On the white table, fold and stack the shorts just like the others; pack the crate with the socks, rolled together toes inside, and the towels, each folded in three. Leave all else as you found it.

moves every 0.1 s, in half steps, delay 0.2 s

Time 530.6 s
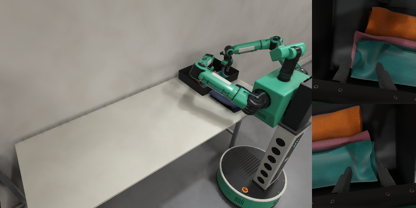C541 R645781682500600500582500557053e738711677 L597782648500600500582500557054e563705565

R495512488500500500495 L518512507502500502493
R497512490 L514512505
R497512492 L512514501500500500500e509508515
R498512494 L506514500e507506510
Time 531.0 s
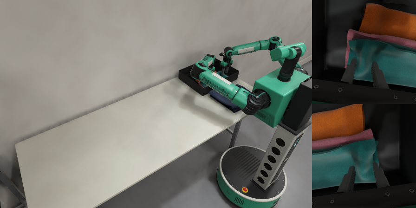C541 R644784680500600500582500557039e737712677 L601785650500600500582500557033e565706567

R500514494 L504514500
R500514496 L502514498
R500514496 L502514496
R500516496 L500516496
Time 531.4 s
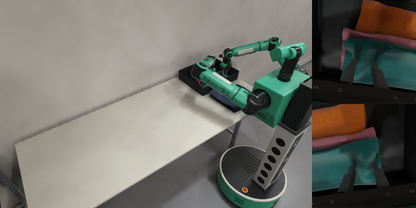C541 R644787679500600500582500557039e736714678 L603789651500600500582500558033e566707569

R502518496 L500516498
R502518496 L502518498
R500516498 L502516498
R500510498 L502510498
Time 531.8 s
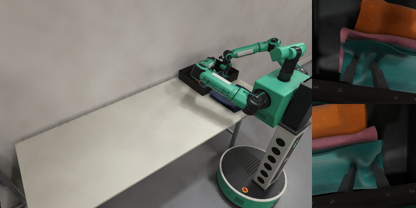C541 R644791679500600500582500557039e735715678 L603792651500600500582500558033e566709570

L500504498
hold
hold
R502502498500500500504 L498502496500500500504
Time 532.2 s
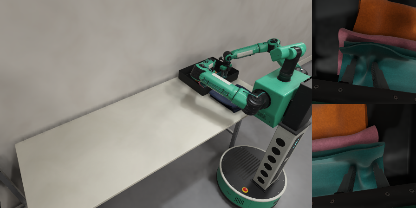C541 R644793679500600500582500557039e735716678 L603794651500600500582500558033e566710570

R504504500500500500507 L496504494500500500509
R504504500
R504502500500500500504 L496502496500500500505
R504502500 L494500494
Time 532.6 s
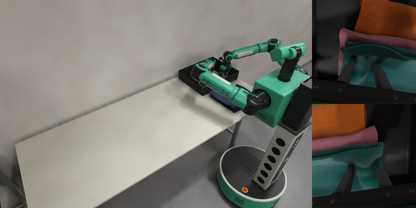C541 R644793679499600500582501557046e736717678 L602794650500600500582500558042e566710570

R504502500500500498503 L494500494500500500505
R506502500 L494502494
R504502500502500500504 L494502494500500500504
R504502500 L494500494
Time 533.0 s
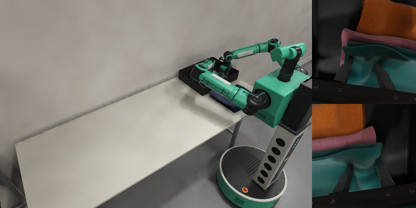C541 R645793679500600499582500557052e736717678 L602794650500600500582499558052e565710569

R504500500 L494500494
R504500500
hold
L498500498
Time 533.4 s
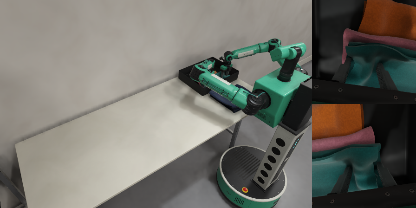C541 R645793680499600500582501557057e737717678 L601794649501600501582499558056e564710568

R502502500500500498500
hold
hold
R502494498 L498494498
R502486498 L498486498
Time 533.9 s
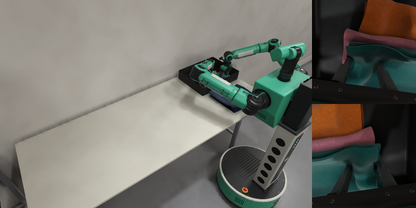C541 R645793680499600500582501557057e737717678 L601794649501600501582499558056e564710568

R502480500 L500480498
R502474500 L500476498
R502470498e496484498 L500470498e506484502
R500468498500500500503e494484498 L500466498500500500503
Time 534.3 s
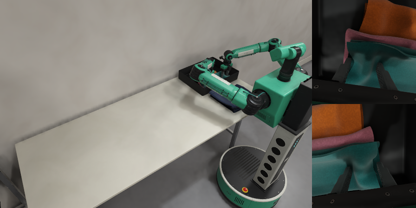C541 R645791680500600500582500557056e737716678 L600792649500600500582500558056e564709568

R500466496e498486498 L502464496
R502462498500500500504e498486498 L500462494500500500503
R504456498 L500456494
R506452498500500500503 L500452494500500500503
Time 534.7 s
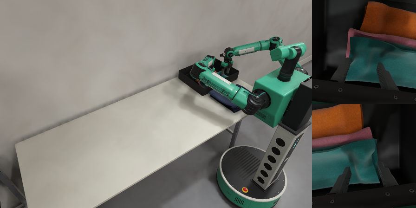C541 R646783680500600500582500557062e738711677 L600784649500600500582500558061e564704566

R506446496 L501448490
R506444496500500500503 L499444490500500500503
R508438497 L499440488
R510436499 L501436488e505470488
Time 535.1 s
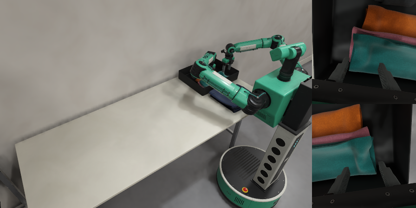C541 R647772680500600500582501557068e740707677 L600774648500600500582500558067e564700564

R510430499e507466490 L499430486
R510432497e505466490 L499432486
R506454496e498484496 L499456490
R502484498500500500503 L500484496500500500503
